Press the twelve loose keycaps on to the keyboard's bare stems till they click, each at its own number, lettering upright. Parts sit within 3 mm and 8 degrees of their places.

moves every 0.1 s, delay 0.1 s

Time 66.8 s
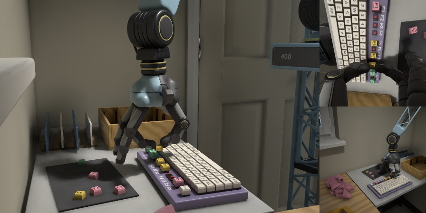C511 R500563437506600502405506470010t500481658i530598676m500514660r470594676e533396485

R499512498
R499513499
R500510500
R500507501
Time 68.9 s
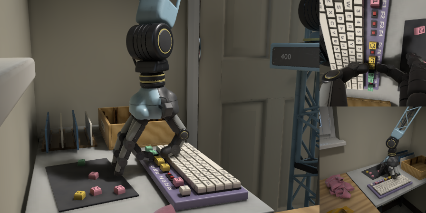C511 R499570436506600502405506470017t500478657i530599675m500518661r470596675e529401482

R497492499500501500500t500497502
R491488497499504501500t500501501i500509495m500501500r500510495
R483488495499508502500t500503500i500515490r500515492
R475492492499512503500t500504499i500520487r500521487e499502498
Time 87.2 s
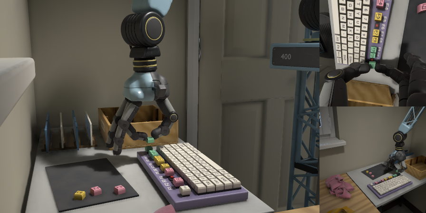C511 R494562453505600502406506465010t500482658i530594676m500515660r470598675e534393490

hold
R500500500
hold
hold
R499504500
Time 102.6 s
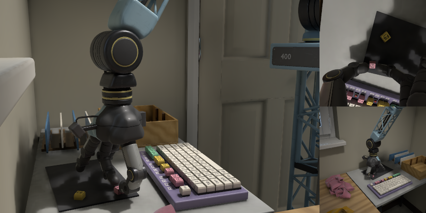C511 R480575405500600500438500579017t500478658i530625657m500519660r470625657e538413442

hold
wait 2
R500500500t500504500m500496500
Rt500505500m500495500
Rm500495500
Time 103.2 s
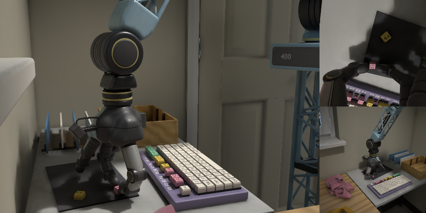C511 R480575405500600500438500579014t500479658i530625657m500517660r470625657e538413442

Rt500504500m500495500
Rt500500499m500498499
Rt500502498i500496503m500495497r500497502
Rt500503497i500493506m500493496r500493506
Rt500505497i500493506m500492496r500492507
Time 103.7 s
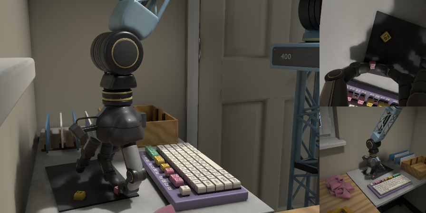C511 R480575405500600500438500579010t500481658i530624657m500515661r470624657e538413442

R500498500t500506497i500492506m500491495r500492506
R500494500i500492506r500492506
R501487500500498500500i500492506m500490495r500492506
R504479501500495500500i500492505r500492505
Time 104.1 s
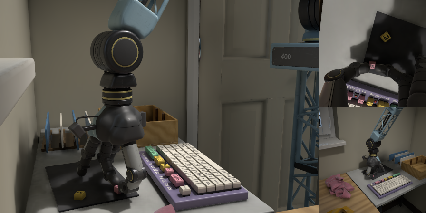C511 R480574405500600500438500579010t500481658i530615665m500514660r470614665e538413442

R510475503500487499500i500492505r500492505
R517476504499477499500i500492505r500493504
R523482506499470499500i500492505r500492504
R529489508499465498500i500492504r500493504
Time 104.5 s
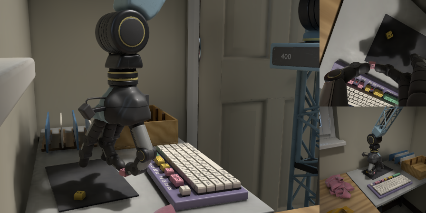C511 R484565406500600499424501565010t500481658i530606671m500514660r470606671e541404447

R532495507500463497500r500493503
R532499507500463498500r500494503
R530501507500464498500i500496502
R527501506500466497500e495496516
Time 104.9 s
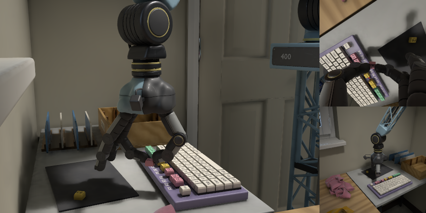C511 R498562410503600500401503515010t500481658i530598675m500514660r470597675e542397455

R520502505500472498500e495499513
R514503504500481498500e496501507
R508502502501490499500e498501503
Re498501501
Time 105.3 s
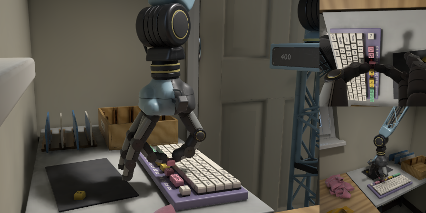C511 R507563412505600501404505473010t500481658i530595677m500514660r470595676e541396460

R500500500500500499500
hold
hold
R500504500
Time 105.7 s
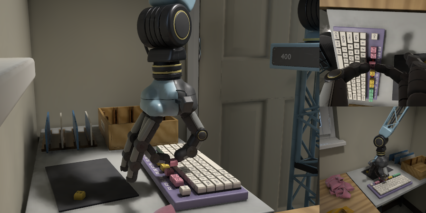C511 R508563412506600502405506470010t500481658i530594677m500514660r470595676e540396461

R500508500
R499512500
R499512500
R500510500
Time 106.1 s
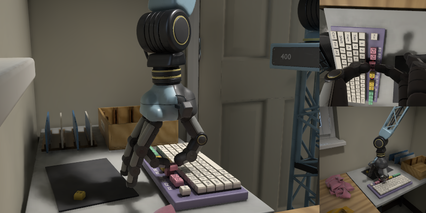C511 R507566412506600502405507470010t500481658i530594677m500514660r470595676e539398460

R500507500
R500504501500500501500
R500503501
R501502500
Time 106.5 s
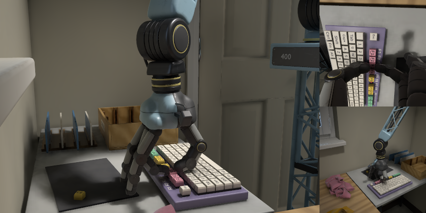C511 R507569412506600502405506470010t500481658i530594677m500514660r470595676e538401458

hold
hold
Rt500503499m500495498
Rt500500501m500499500
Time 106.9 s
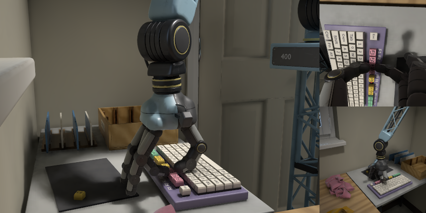C511 R507570412506600502405506470010t500481658i530594677m500515661r470595676e538401458

Rt500499500m500501500
hold
Rt500498500m500502500
Rt500497500
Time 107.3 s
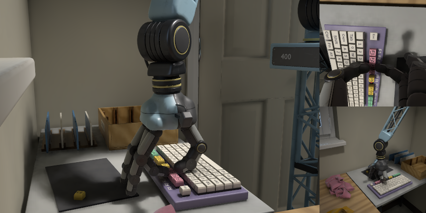C511 R507570412506600502405506470011t500481658i530594677m500515661r470595676e538401458

Rt500495501m500503500
Rt500494501
Rt500494501
hold
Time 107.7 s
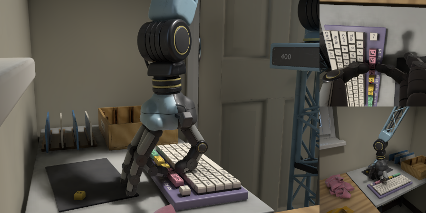C511 R507570412506600502405506470016t500479657i530594677m500518661r470595676e538401458

R500499500t500495502
R500496500
R497493500500497500500
R492489498500493501500t500502500i500510495m500501499r500510495
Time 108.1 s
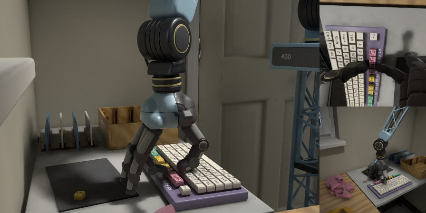C511 R507569412506600502405506470020t500475658i530594677m500518661r470595676e538400458

R484489496499488501500t500504499i500517491r500517491
R476493494499482502500i500521487r500517490
R467497492499477502500t500503499i500519487r500515490
R460499489499474503500i500513490r500512491
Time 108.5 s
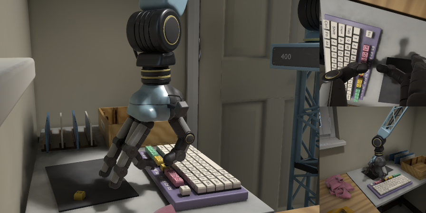C511 R499565410503600502414504449019t500477658i530612667m500519660r470611668e537400461

R456500489498473503500i500510492r500511491
R455500489497472503500t500501500r500508493
R455501489497472502500
R456501489497473502500
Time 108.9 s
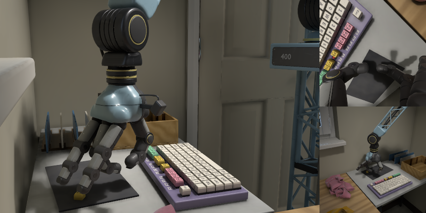C511 R480565405500600499442499418018t500478658i530624658m500519660r470623658e528409467

R460504490497475502500i500501499
R467507492497477502500e481528515
R476508494497482502500e485524513
R485507496498488501500
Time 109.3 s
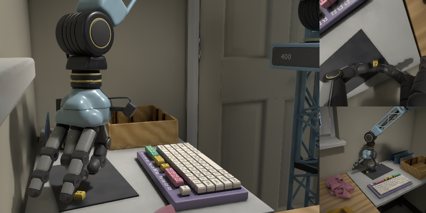C511 R464567400499600495476495403018t500478658i530624657m500519660r470625657e518422474

R492504498499494501500
hold
hold
R501500500
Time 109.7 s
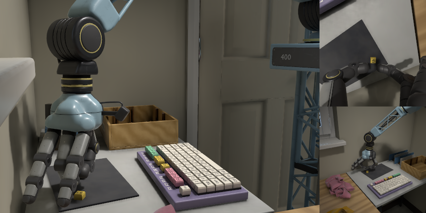C511 R461569399499600493484493402018t500478658i530625657m500519660r470625657e516427476

R501500500500500500500
R501501499
R501503498
R501506498
R500509498
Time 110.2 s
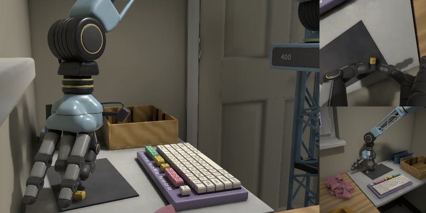C511 R461569399499600493484493402018t500478658i530625657m500519660r470625657e516427475

R500510498
R500512499
R500510500
R500507501
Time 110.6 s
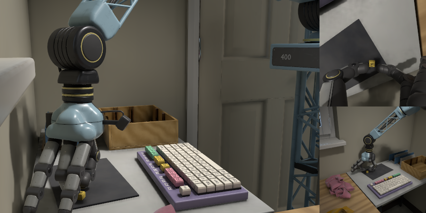C511 R461574398499600493484493402018t500478658i530625657m500519660r470625657e515430474

hold
R500501500
R500500500
hold
hold
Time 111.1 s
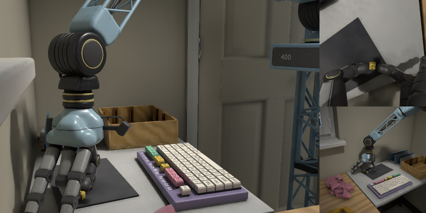C511 R461576398499600493484493402018t500478658i530625657m500519660r470625657e514431473

Rt500503500m500497500
R500499500t500505500m500495500
hold
Rt500504500m500495500
Rt500501500m500498500
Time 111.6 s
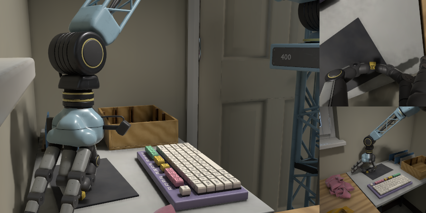C511 R461575398499600493484493402010t500482658i530625657m500516660r470625657e515431473

Rt500500499i500499501m500497498r500499501
Rt500502497i500493506m500494496r500493506
Rt500503497m500493496
R500498500t500504497i500493506m500493496r500492506
R500495500t500506497i500492506m500492496r500492506
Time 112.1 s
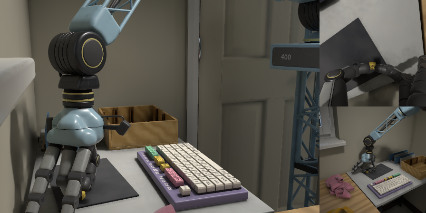C511 R461575398499600493484493402010t500481658i530620661m500515660r470620661e515431473

R500490500i500492506r500492506
R500485500i500492506r500492505
R500484500i500492505r500492505
R500487500i500492505r500492505
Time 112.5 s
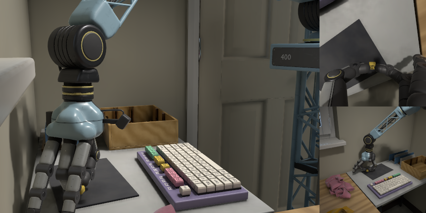C511 R461571398499600493484493402010t500481658i530612667m500515660r470611668e516428474

R500492500r500492505
Ri500493504r500492505
Rr500493504
hold
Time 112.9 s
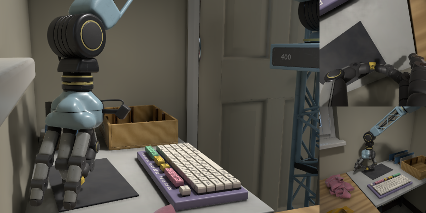C511 R461567398499600493484493402010t500481658i530604672m500515660r470602673e516426475

hold
Ri500506497r500506497
hold
Ri500506497
Ri500506496r500506496
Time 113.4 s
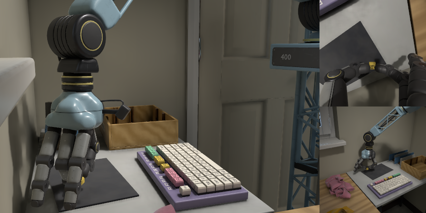C511 R461568398499600493484493402010t500481658i530605672m500515660r470602674e516426475

Rr500506496
Rr500506496
Ri500505496r500506496
Ri500506496r500506496
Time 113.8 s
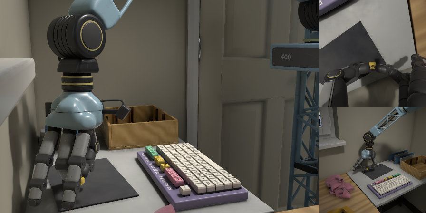C511 R461568398499600493484493402010t500481658i530610669m500515660r470608669e516426475

hold
hold
R500497500500499500500i500511491r500513489
R501493501i500509492
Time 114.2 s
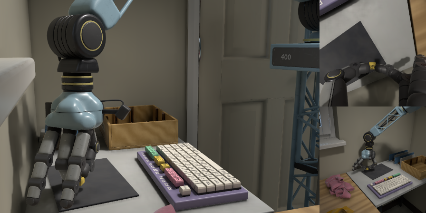C511 R461568398499600493484493402010t500481658i530616664m500515660r470614666e516426475

R503488503500495500500
R506486504500490500500i500505495
R510489507500483500500
R515494511500476500500e497495521
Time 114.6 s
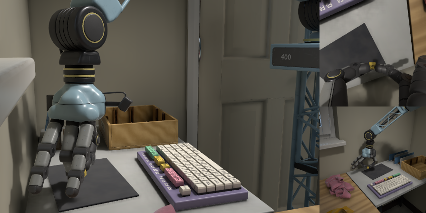C511 R463563399499600493492493401010t500481658i530622659m500515660r470625656e517423477

R521498515500469500500e496497527
R525500519500464499500
R529500520500461499500
R530500521501460500500
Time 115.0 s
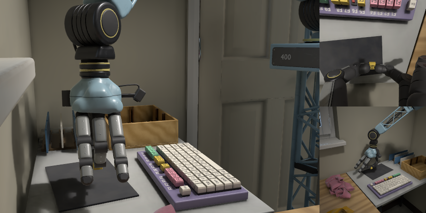C511 R471562405502600493536493407010t500481658i530622659m500515660r470626656e516420488

R532500522501460500500
R532500523501460499500
R531500523500460499500e499499529
R531500522500460499500e499501528
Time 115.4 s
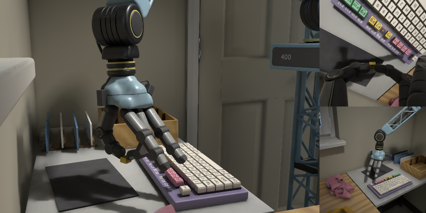C511 R485562415505600496583494445010t500481658i530622659m500515660r470626656e517417498

R529500520501461499500e499502523
R525500517501463499500
R521502514500469499500
R516503511500476500500
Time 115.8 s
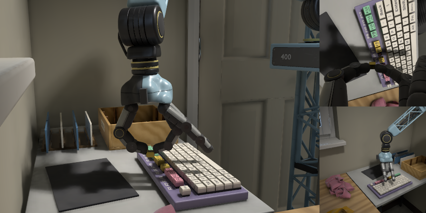C511 R497562424507600500600493501010t500481658i530622659m500515660r470626656e517417509

R510502508501483500500
R506501504501490499500
R503501501500496499500
hold
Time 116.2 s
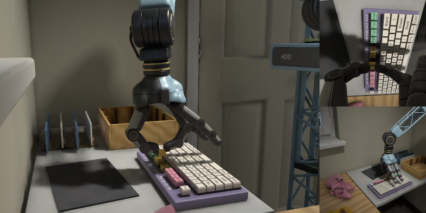C511 R502562428507600502595493529010t500481658i530622659m500515660r470626656e517417512

R501500500
hold
hold
R500504501
R501508501
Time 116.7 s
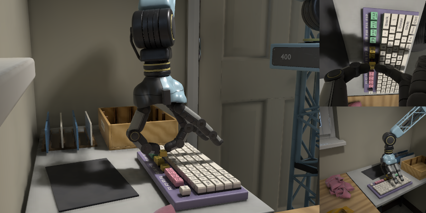C511 R503563428507600502595493530010t500481658i530622659m500515660r470626656e517418512

R501511501
R501512500
R500510500
R500507501
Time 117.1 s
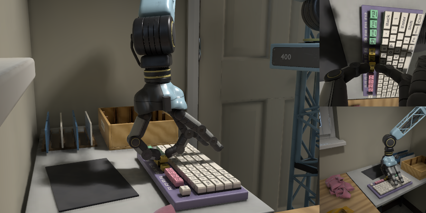C511 R503567428507600502595493530010t500481658i530622659m500515660r470626656e515420511

R500504501
R500503500
hold
hold
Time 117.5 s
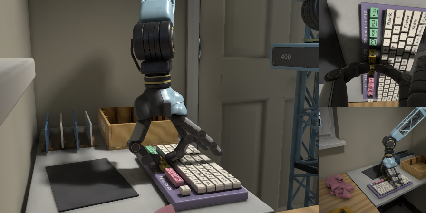C511 R503569428507600502595493530010t500481658i530622659m500514659r470626656e515421510

Rt500504497i500504497m500494497
Rt500502499i500501499m500498499
Rt500499500i500499500m500501500
Ri500499501
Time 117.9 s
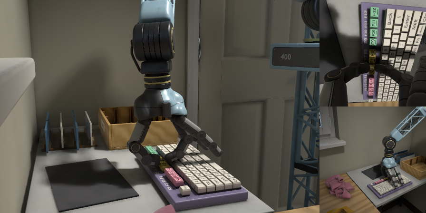C511 R503569428507600502595493530010t500481658i530624658m500514659r470626656e515421510

Rt500498500i500497503m500502500
Rt500498500m500503500
R500500500t500498500i500501499m500503501r500499501
Rm500503501
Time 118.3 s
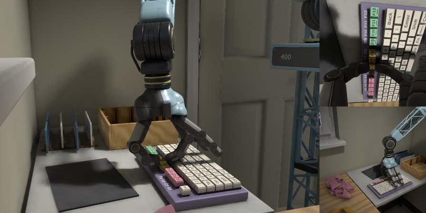C511 R503570428507600502595493530013t500480658i530622660m500516659r470626656e515421510

hold
R500497500
R500493500m500502501e501498504
R500487500i500503497m500501500e503494505
R500481500e506488506
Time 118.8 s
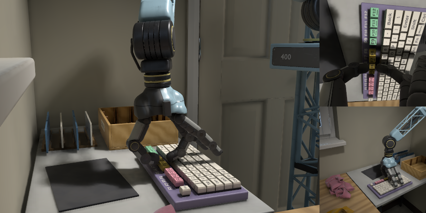C511 R503568428507600502595493530016t500479658i530622660m500519660r470625656e515421511

R501473499i500504496e509483507
R501466498e512480508
R501458497e515476508
R502453494500500501500e516475508
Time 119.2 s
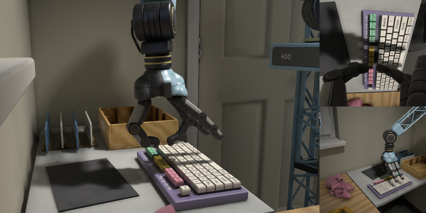C511 R503557428507600502595493530017t500479658i530621660m500519660r470625656e519414514

R503453491e516475505
R503456489
R504462485500500500500
R505469483500500501500i500503497
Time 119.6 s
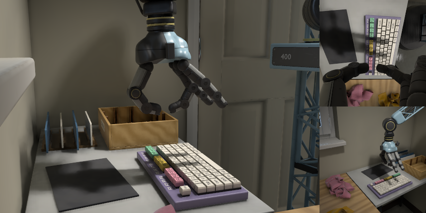C511 R504537425505600502595494530017t500479658i530621660m500519660r470625656e526403516

R506480482499500501500
R506492482499500501500
R505506482
R505519481500500501500i500503497
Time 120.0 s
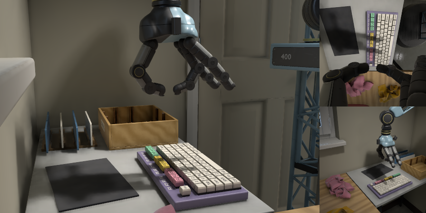C511 R507528417504600501595496530017t500479658i530621661m500519660r470625656e529398512

R505531481500500502500e487517478
R506538482
R505541484499500501500i500503497
R504539486499500502500
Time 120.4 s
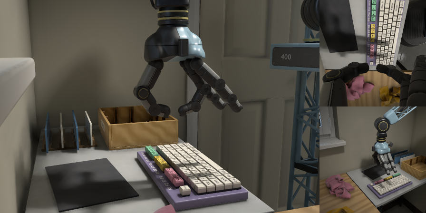C511 R509540409502600501596498530017t500479658i530619662m500519660r470625656e524405502

R504533489i500503497
R504526492i500506494
R502517495
R501510497
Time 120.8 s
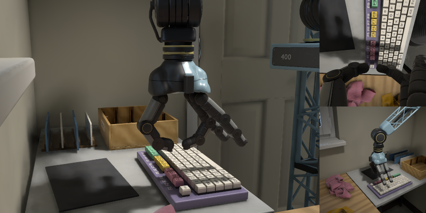C511 R511555404501600501596499529017t500479658i530618663m500519660r470625656e520412493

hold
hold
hold
hold
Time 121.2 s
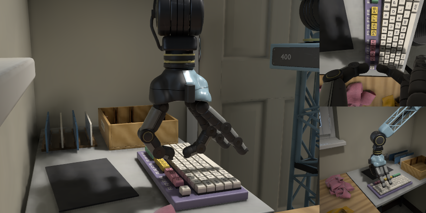C511 R511557403500600500596499529017t500479658i530619662m500519660r470625656e519414491

Rt500501500i500504496r500499501
Rt500507505i500492506m500497506r500492507
Rt500529510i500457524m500496518r500450529
Rt500549508i500425528m500498526r500415534
Rt500562495i500414519m500493522r500402525
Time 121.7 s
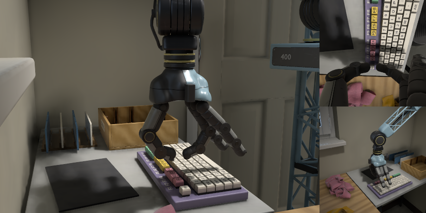C511 R511557403500600500596500530010t500485663i530607671m500518667r470615665e519414492

Rt500550488i500435507r500430509
Rt500534485i500460498
Rt500523485i500493499m500487499r500483498
Rt500513490i500494497m500474495r500488495
